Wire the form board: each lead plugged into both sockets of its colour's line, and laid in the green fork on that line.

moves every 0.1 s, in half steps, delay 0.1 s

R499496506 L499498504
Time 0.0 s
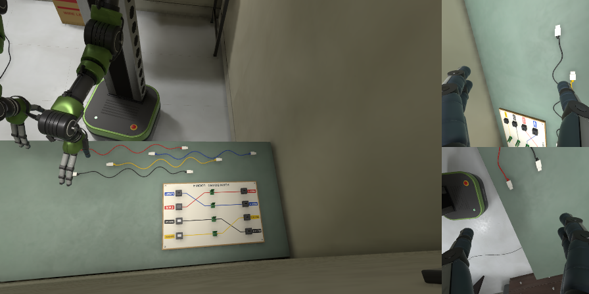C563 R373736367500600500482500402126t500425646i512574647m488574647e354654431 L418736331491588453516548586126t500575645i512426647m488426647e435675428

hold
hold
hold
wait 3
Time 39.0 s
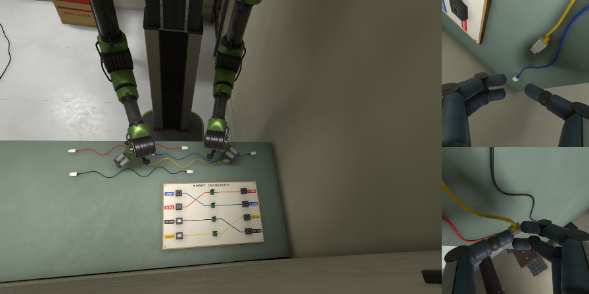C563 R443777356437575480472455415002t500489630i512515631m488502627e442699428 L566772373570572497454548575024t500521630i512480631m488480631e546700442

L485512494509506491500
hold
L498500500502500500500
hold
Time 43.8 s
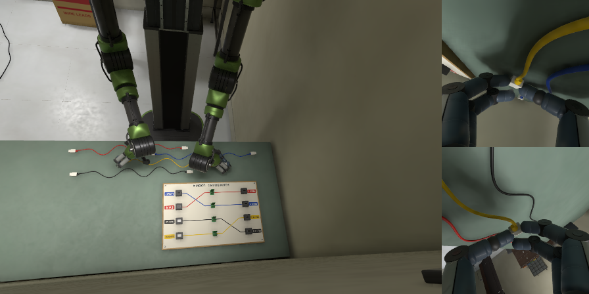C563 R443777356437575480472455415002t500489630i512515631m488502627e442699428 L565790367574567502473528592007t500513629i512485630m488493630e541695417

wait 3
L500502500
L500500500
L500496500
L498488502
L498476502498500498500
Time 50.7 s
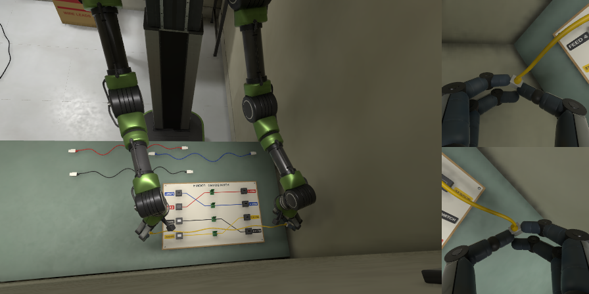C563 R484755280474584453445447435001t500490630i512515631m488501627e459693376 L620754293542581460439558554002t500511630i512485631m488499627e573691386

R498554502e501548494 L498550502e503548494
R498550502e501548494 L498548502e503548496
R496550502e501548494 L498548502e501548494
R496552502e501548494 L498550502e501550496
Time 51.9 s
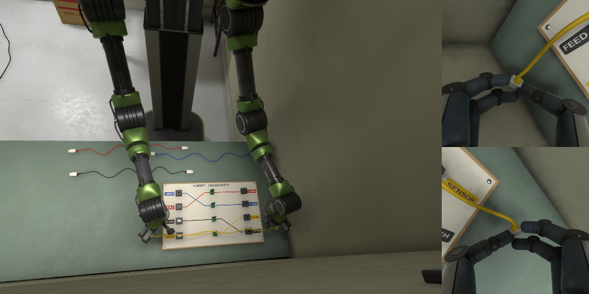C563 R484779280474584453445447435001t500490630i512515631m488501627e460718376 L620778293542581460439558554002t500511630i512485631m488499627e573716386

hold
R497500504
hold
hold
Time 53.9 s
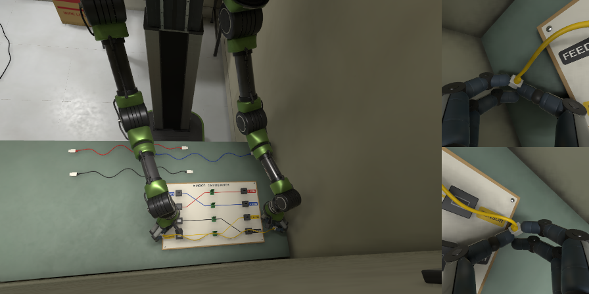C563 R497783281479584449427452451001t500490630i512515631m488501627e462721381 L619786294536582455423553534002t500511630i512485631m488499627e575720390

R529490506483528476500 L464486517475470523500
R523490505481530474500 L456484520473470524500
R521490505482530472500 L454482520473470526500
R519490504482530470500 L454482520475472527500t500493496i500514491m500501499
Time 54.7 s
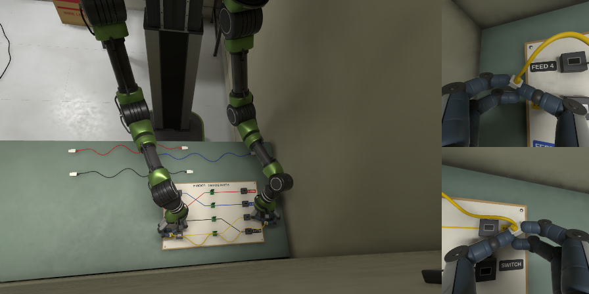C563 R505780282485578440405472487001t500490630i512515631m488501627e459730392 L605781298529578445405532494001t500511630i512485631m488499627e567734408

R522490501483534474500 L448486519473472526500t500495498i500513492m500499501
R525490503483534474500 L448488517473472526500
R524490501480534472500 L446490517473472526500t500494497i500513491m500500501
R522490501480532472500 L446490517475472527500m500501500
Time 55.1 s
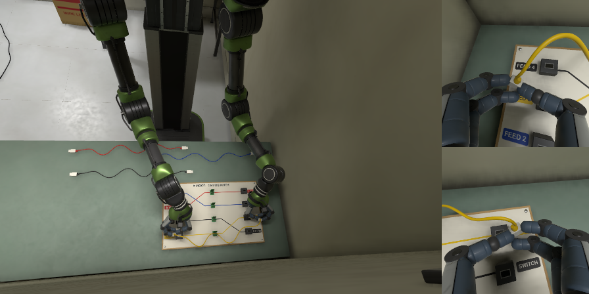C563 R509779282484575435401486507001t500490630i512515631m488501627e460732396 L597779301528574438404516476002t500511630i512485631m488498628e562739418

R522492501480530470500 L448490517475472527500
R522492501482524472500 L449490514477474527500i500513492m500500499
R518494502485520474500 L455492514479476525500i500513491
R514496502487514477500 L463494511484480520500t500495498i500513492m500499500
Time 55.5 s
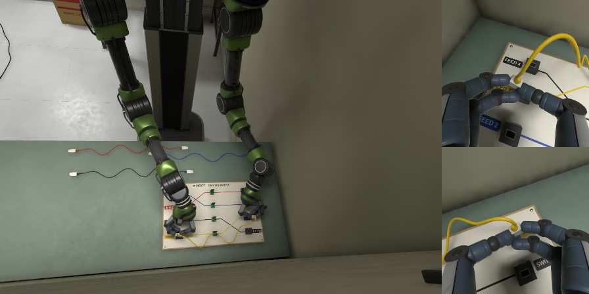C563 R512778282485571431402500522001t500490630i512515631m488501627e460733398 L590778303527570434407500463002t500511630i512485631m488499627e558742424

R510496503490512481500 L471496510488486516500
L481494506491492509500
L491498505495496505500
R500498502
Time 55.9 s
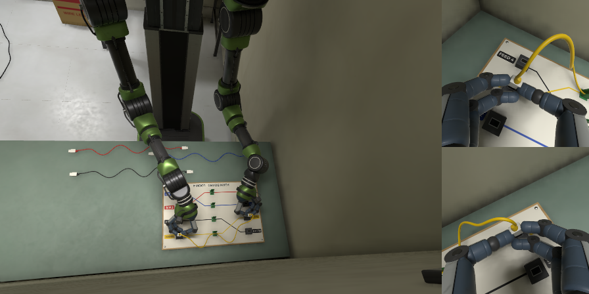C563 R514778282487569428404511527001t500490630i512515631m488501627e460734400 L586777304526568432411489456002t500511630i512485631m488498627e555743430

hold
Rt500505498i500486491
hold
hold
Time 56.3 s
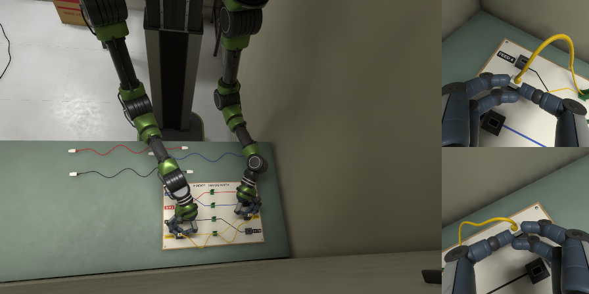C563 R514778282487568428404511527002t500489630i512515631m488501627e460734401 L586777304526568431411489455002t500511630i512485631m488498627e554743430

hold
L498498500
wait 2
R500504502 L498504498502500502500
R500508502498498500500 L498510498
R502512502 L498514498502498504500
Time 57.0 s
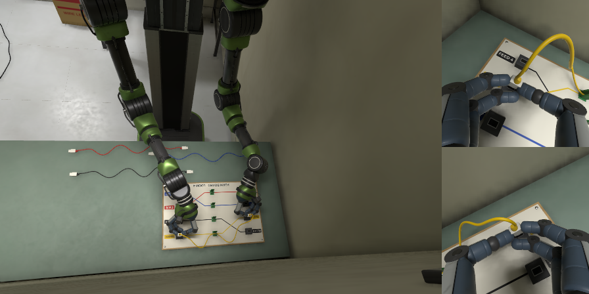C563 R514778282487568428404511527002t500489630i512515631m488501627e460734401 L586778303525569432411489455002t500511630i512485631m488498627e555743430

R500512502 L498514500
R500510502 L498510500
R498508502 L498508502
R500506502501500496500 L498506502498500502500
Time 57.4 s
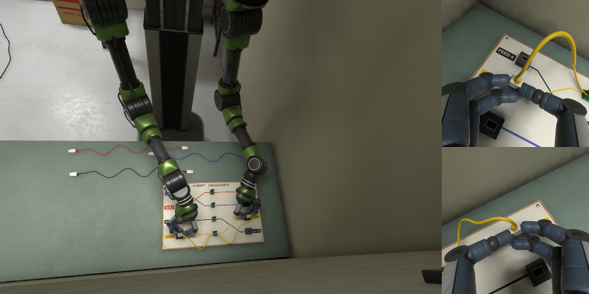C563 R515780282488568428404511527002t500489630i512515631m488501627e460734400 L586781303525569432412488454002t500511630i512485631m488498627e555743429

R500504502501500492500 L496504502499500506500
R500502502502500488500 L496502502498500512500
R500502502502500484500 L496500501498500516500
R498504502502500482500 L500502500498500518500
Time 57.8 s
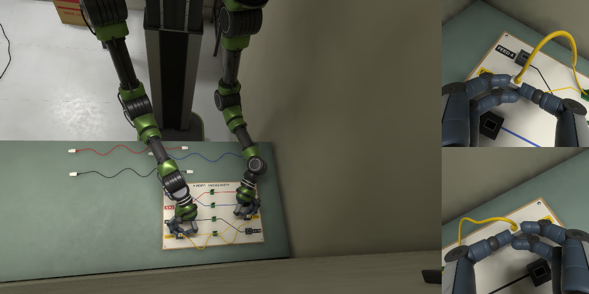C563 R515781282492569428405516527002t500489630i512515631m488501627e460734400 L586781303522570432413483455002t500511630i512485631m488498627e555743429

R494506501502500482500 L502504500498500518500
Rt500508496i500485490m500499499 L502504502
Rt500509495i500484490m500498499 Lt500493496i500514491m500501499
Rt500511494i500483489m500497498 Lt500491495i500515490m500503499
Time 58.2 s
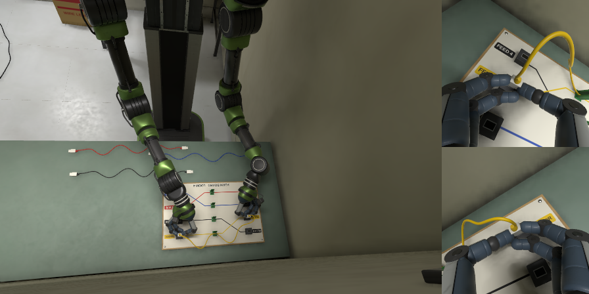C563 R515781282497570429406523527001t500490630i512515631m488501627e458734401 L586781303516571431414476455002t500511630i512485631m488498627e556743428

Rt500512493i500481488m500496498 Lt500489494i500517489m500504498
Rt500514492i500480487m500495497 Lt500488493i500518488m500504498
Rt500514491m500495497 Lt500487492i500519487m500505497
Ri500479486 L498500500t500486492
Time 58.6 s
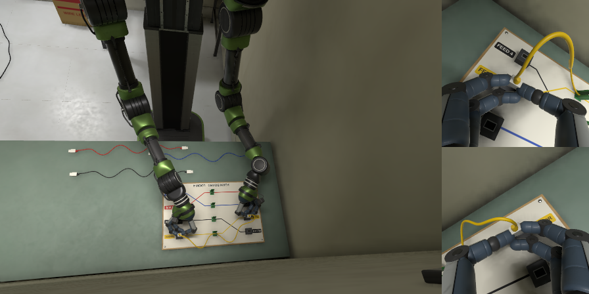C563 R515781281497570429407523527000t500490629i512515631m488499626e458735401 L586782303516571431414475455000t500510629i512485631m488501626e556743428

L498496500501500496500i500521486m500505497
L496492501501500494500t500486492
L496490501501500492500t500488493i500520487m500503498
L498486502501500490500t500491496i500517489m500501500
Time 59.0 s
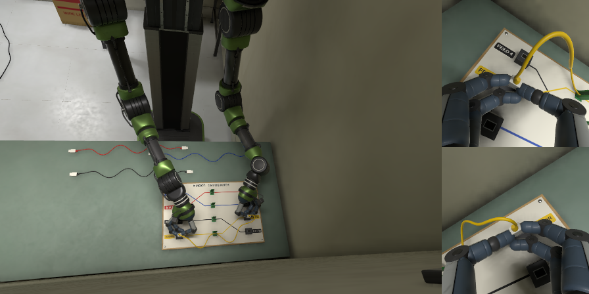C563 R515781281497570429407523527000t500490629i512515631m488499626e458735401 L586781303518571432414478455000t500510629i512485631m488501626e556743428

L498482502500500486500t500496499i500514491m500498501
L498480502502500484500
L498480502502500484500t500495498
L498486500500500488500
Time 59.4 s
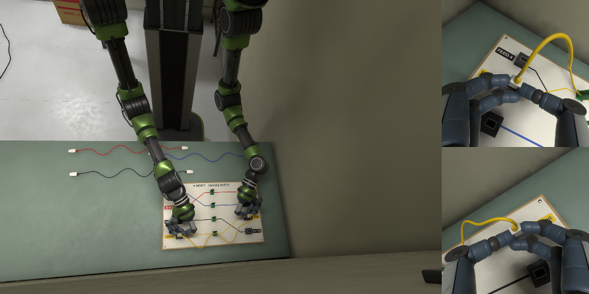C563 R515781281497570429407523527000t500490629i512515631m488499626e458735401 L586779303522570432412484454001t500511630i512485631m488500627e555743429

hold
L500494500499500496500
hold
hold
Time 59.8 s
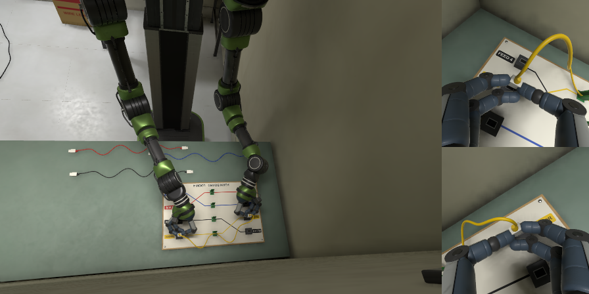C563 R515781281497570429407523527000t500490629i512515631m488499626e458735401 L586777303525569432412488454001t500511630i512485631m488500627e555743429

hold
L499510504502502500500
L499518504502504500500
L499522504
L498518502
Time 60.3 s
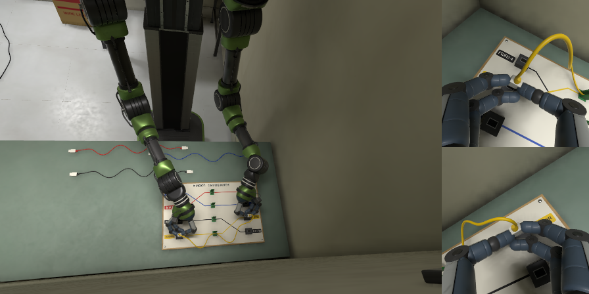C563 R515781281497570429407523527000t500490629i512515631m488499626e458735401 L586779304525569433411488455001t500511630i512485631m488500627e555743429

L498514502
L498510502
L498506502500500502500
L496504501501500508500t500493497i500514491
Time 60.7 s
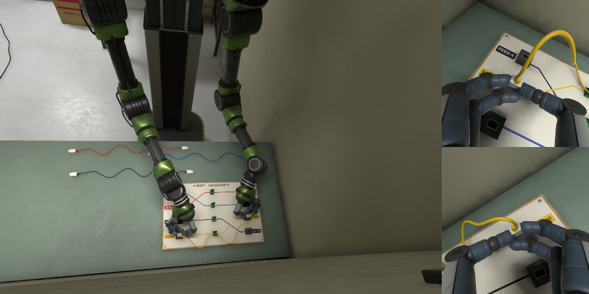C563 R515781281497570429407523527000t500490629i512515631m488499626e458735401 L586781304524569432411488456001t500511630i512485631m488500627e555743429

L496504501500500512500t500494497
L496504501500500516500t500492496i500515490m500501499
L498506502498500518500t500490495i500516490m500502499
L500508502498500518500t500489494i500517489m500503498
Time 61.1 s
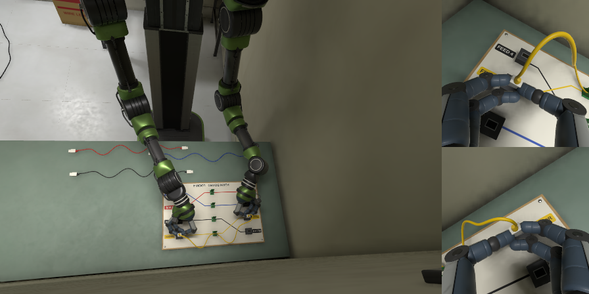C563 R515781281497570429407523527000t500490629i512515631m488499626e458735401 L586782304520571432412483456001t500511630i512485631m488500627e556743428

Lt500487492i500519487m500504497
Lt500486491i500520486m500505496
L498506502501500504500i500521486
Lm500505497
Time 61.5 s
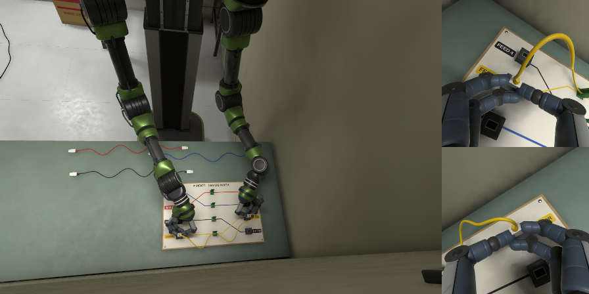C563 R515781281497570429407523527000t500490629i512515631m488499626e458735401 L586782304516571432413477456000t500510629i512485631m488501626e556742428

hold
hold
R500508502 L496510501
R500512502 L496514499
R502516500502500500500 L494518499504500499500
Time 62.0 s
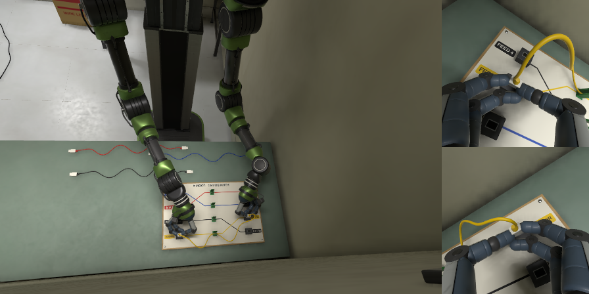C563 R515781281497570428407523527000t500490629i512515631m488499626e458734401 L586782304515571431414476456000t500510629i512485631m488502626e556742428

R502518500506500499500 L494520499506502501500
R504520498510500501500t500513493 L494522497510502501500
R504522498516500502500 L493522495516502502500
R506522499520500501500 L491522495521500503500
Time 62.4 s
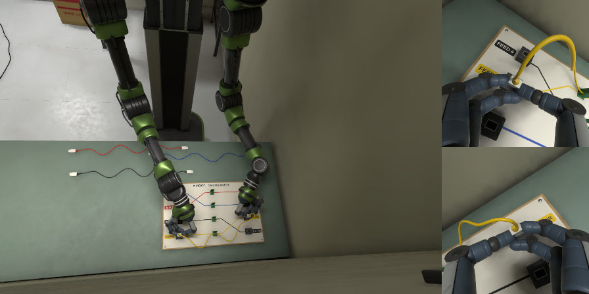C563 R515782281497571430407523527000t500491628i512516631m488499626e459733399 L586783304515573433413477455000t500509628i512484631m488502626e557742426

R506520501525500503500 L492522497525500505500
R505520505529498502500 L492522501527500505500t500488494
R501518508529498502500 L494520503527502505500t500485489i500519492
R499518506 L496516502521502503500
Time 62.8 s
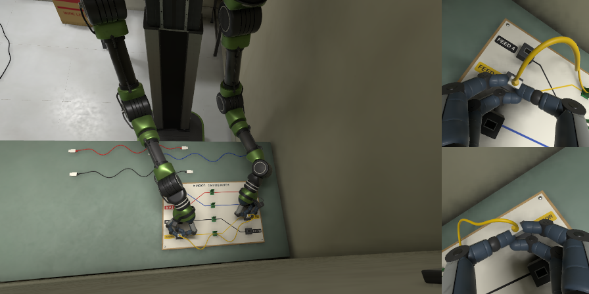C563 R515782281496579438406518530000t500492628i512517631m488499626e460731395 L586784303514580442414481453000t500508628i512484631m488502625e558741422

R499518504514500500500 L498516500
R500518502 L498514498
R502518502 L496514499
L494514499
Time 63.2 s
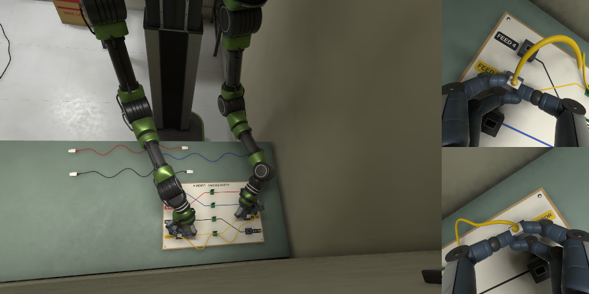C563 R515783281496583444406516531000t500492628i512516631m488499626e461730393 L586784303513584447414484452000t500508627i512483631m488502625e559740420

R505518505t500511494i500477485 L494514501
R503516506 L494514503t500486491i500520490
R501514508 L497514504
R501512506
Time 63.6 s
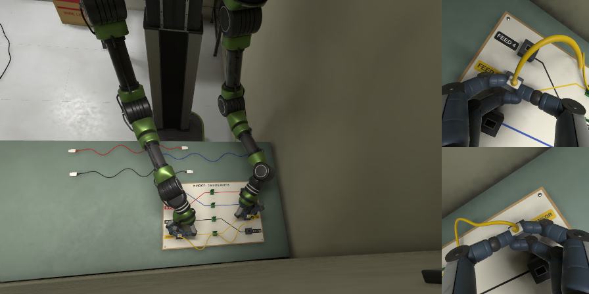C563 R515783281496583444406516531000t500491628i512516631m488499626e461730393 L586784303514584447414484452000t500508627i512483631m488502625e559740420

hold
R501506504 L497508504
R499500504 L497504504
R499496506 L497498504
